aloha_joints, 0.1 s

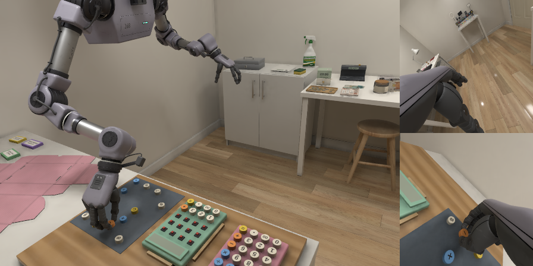R joints -18 32 92 -7 -76 99, 295 -571 59, -1 -1 -100, 4 -100 1, 14, tips 15 32 124, 22 62 125, 5 61 124, -11 40 62, -27 38 56. L joints -40 50 136 13 -55 42, 325 365 202, 0 0 -100, -100 0 0, 96, tips 15 12 123, 26 -105 124, 5 -106 125, -16 -106 122, -40 -102 103. Torso joints 692. Base. Camera 800 -1012 588, -39 82 -42, 91 40 -8
[-0.690, 0.874, 2.365, 0.220, -0.958, 0.732, 1.00, 0.015, 0.012, 0.123, 0.026, -0.105, 0.124, 0.005, -0.106, 0.125, -0.016, -0.106, 0.122, -0.040, -0.102, 0.103, -0.322, 0.560, 1.608, -0.124, -1.333, 1.731, 0.15, 0.015, 0.032, 0.124, 0.022, 0.062, 0.125, 0.005, 0.061, 0.124, -0.011, 0.040, 0.062, -0.027, 0.038, 0.056, 0.692, 0.000, 0.000, 0.000]

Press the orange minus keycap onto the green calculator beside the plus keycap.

[-0.689, 0.873, 2.365, 0.220, -0.959, 0.731, 1.00, 0.015, 0.012, 0.123, 0.026, -0.105, 0.124, 0.005, -0.106, 0.125, -0.016, -0.106, 0.122, -0.040, -0.102, 0.103, -0.259, 0.515, 1.620, -0.154, -1.327, 1.609, 0.00, 0.016, 0.041, 0.122, 0.021, 0.054, 0.123, 0.005, 0.058, 0.123, -0.011, 0.040, 0.059, -0.027, 0.038, 0.054, 0.692, 0.000, 0.000, 0.000]
